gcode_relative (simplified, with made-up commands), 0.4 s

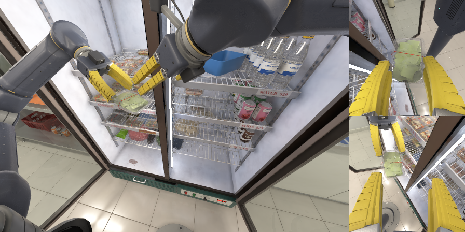R 406 113 338, 49 58 -65, 78 -63 2, 100. L 442 266 263, -21 -74 -64, -96 28 0, 74. Camera 103 15 475, 75 13 -65, 18 -98 0

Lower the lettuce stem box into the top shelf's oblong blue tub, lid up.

T1 G91 G1 X-10.6 Y32.4 Z0.7 A-0.2 B1.1 C12.0 S100.2
T2 G91 G1 X-5.5 Y-23.1 Z36.9 A0.6 B-0.2 C-0.9 S60.5
